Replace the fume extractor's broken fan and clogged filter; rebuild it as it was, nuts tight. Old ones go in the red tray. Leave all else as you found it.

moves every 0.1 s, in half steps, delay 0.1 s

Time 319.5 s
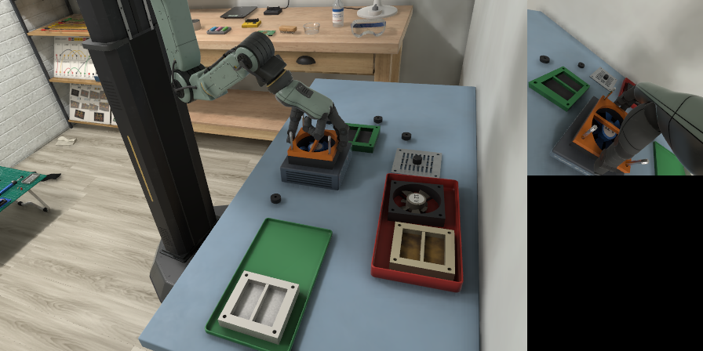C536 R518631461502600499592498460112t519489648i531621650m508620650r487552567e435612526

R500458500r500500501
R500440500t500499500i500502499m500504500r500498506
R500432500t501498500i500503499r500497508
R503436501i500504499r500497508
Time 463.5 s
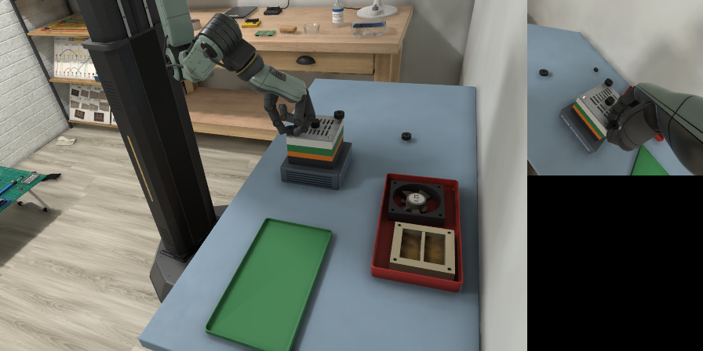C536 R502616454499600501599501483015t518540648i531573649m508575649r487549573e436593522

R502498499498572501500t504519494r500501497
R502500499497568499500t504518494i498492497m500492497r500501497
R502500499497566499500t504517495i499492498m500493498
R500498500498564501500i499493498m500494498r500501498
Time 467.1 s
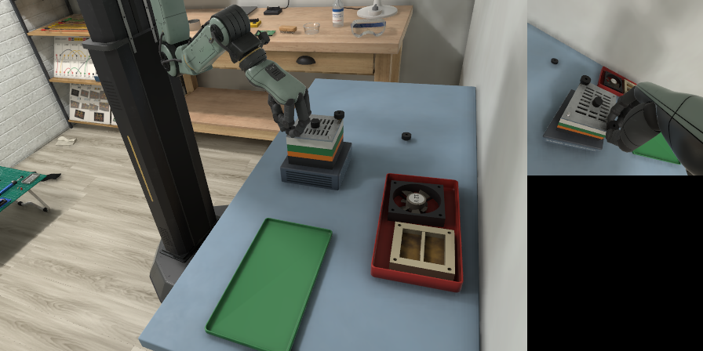C536 R503617455500600501575501433014t520539648i531572649m507572649r487548575e430593533

R500500500500562500500t502519494i498489497m500490496r500500497
R500500500498562501500t501516495i498490497m500491496r500501497
R500500500498564501500t501512496i498492497m500493497r500501497
R500500500500566500500t501510497i499493498m500494498r500501497
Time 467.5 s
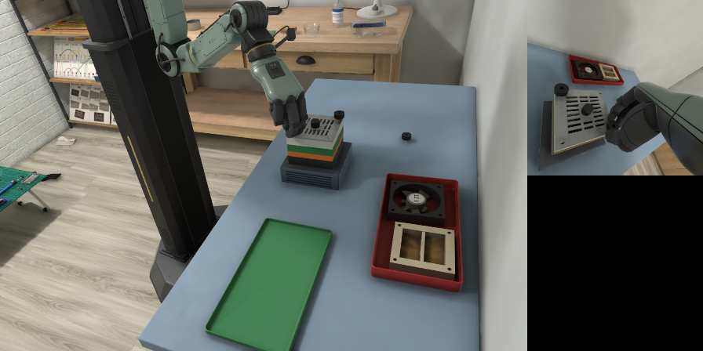C536 R503616455500600500535500406015t520539648i531572650m508572649r487549571e428593533

R500500500500568500500t500508498i499495499m500496499
R500500500501562502500t500503499i499498499m500498499r500500501
R500500500501550502500t500501500i499500500m500500499
R500500500501514502500t500501500i500501500
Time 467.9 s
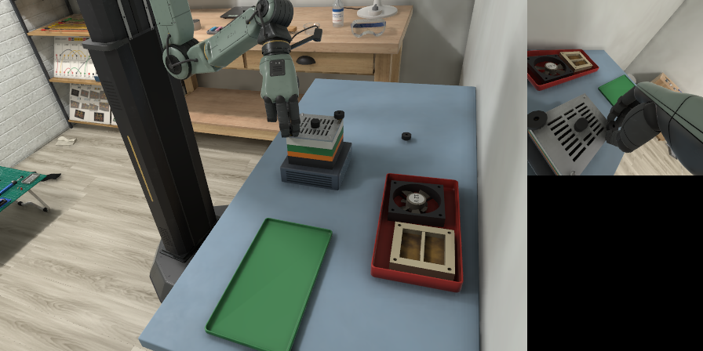C536 R503617455500600500487500401017t520537648i531573650m508573650r487550570e434593528

R500500500501476502500t501500500i500501500m500501500
R498500501502450499500i500501500m500501500
R498500501502436499500t500498500i500503500m500503500
R500500500500432500500t499495500i500506500m500507500r500499502
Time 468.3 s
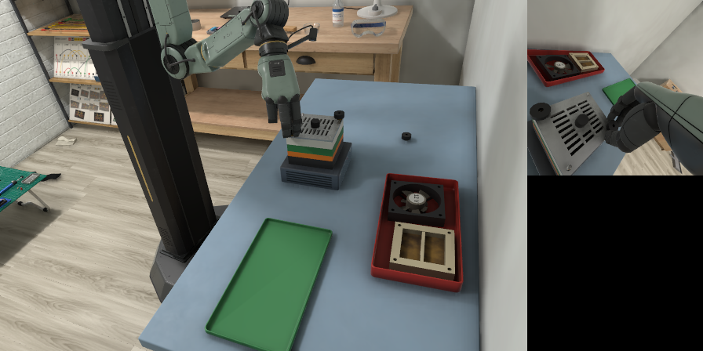C536 R502617455500600501508501400019t521536648i531575650m508574649r486550571e432593529

R502500499499434498500t499495500i500506499m500507500r500499505
R500498500499436498500t499497500i500503500m500504500r500499506
R498498501499436498500t499500500r500500505
R498500501499436498500t500501500m500499500r500500504
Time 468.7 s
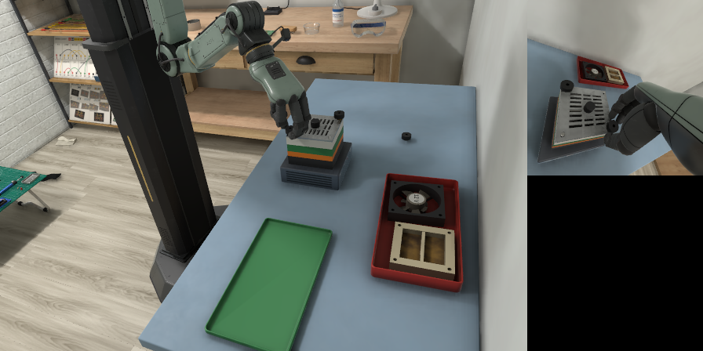C536 R503616455499600501555501417030t520531648i531581650m508581649r487548576e428593533

R499500498501436497500
R501500497502436499500
R499500498500434500500t500502500i500497500m500499500
R499500498500430500500t500504500i500495500m500496500
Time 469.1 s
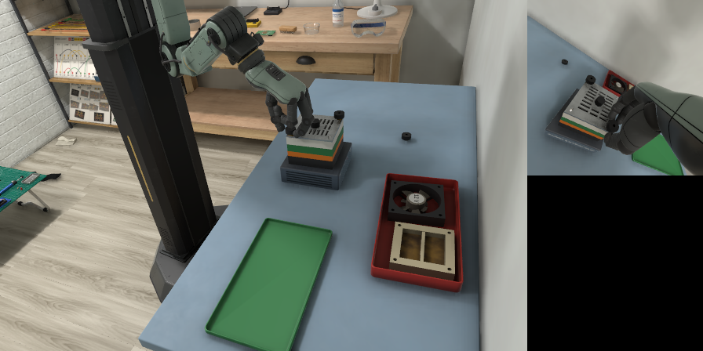C536 R502616455499600500588500453029t520532648i531580650m508580649r487548579e431593532

R499500498503426501500i500495500
R500500500503432501500t500503500i500495500m500496500
R502500499502446499500t500503501m500496501
R500500500500486500500i499500500m500500501
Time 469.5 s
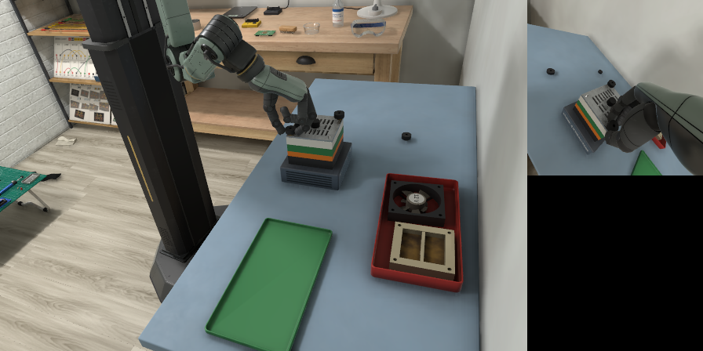C536 R502616454500600500600500503019t520536648i531574650m508576649r487548579e437593521

R498500501501530502500t501509497i499495498m500497498r500500499
R499500503501560502500t501520493i498489497m499492496r500500496
R501500502500574500500t502518493i498489496
R500498500500574500500t503517495i498489497m500491497r500500496
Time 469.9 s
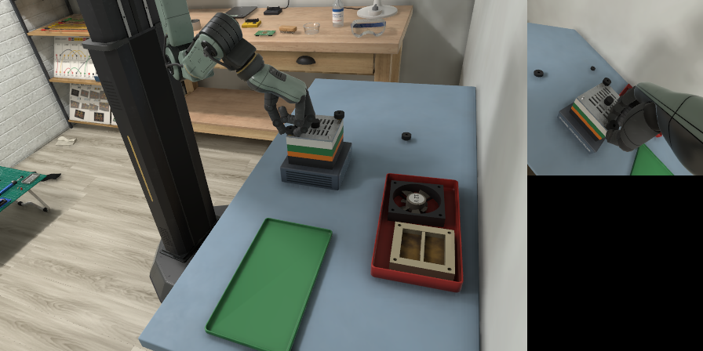C536 R502617455499600501597501478015t518539648i531573650m508574649r487548577e435593524

R500498500500570500500m500492497r500500497
R500498500497568499500r500500497
R500498500497564499500t503516495i498491497m500493497r500501497
R500498500498562501500t503513496i499492497m500495498r500501497
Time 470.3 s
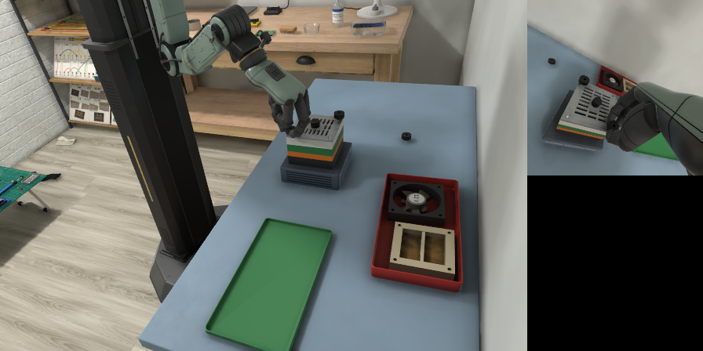C536 R503617455500600501573501431015t519539648i531572650m508573649r487549573e429593533

R500498500498562501500t503511497i499493498m500496499r500501497
R500498500500564500500t502510497r500501497
R500498500500564500500i498494498m500496499
R500500500500566500500t502509497m500497498r500501498
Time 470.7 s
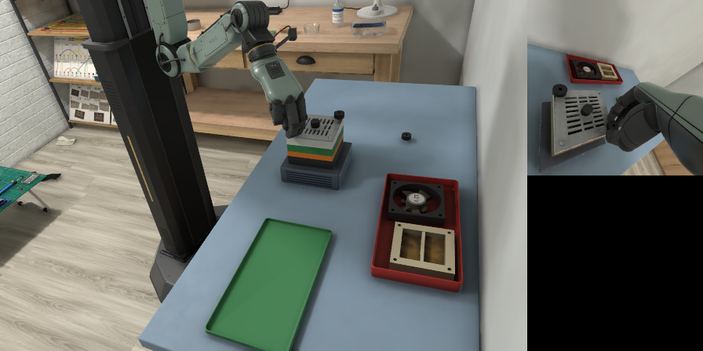C536 R503617455500600501532501405016t519538648i532573650m508574650r487550569e428593533

R500500500500568500500t502509498m500497499r500502499
R500498500501560502500
R502498499501546502500t502513497i499492498m500496499
R500498500501526502500
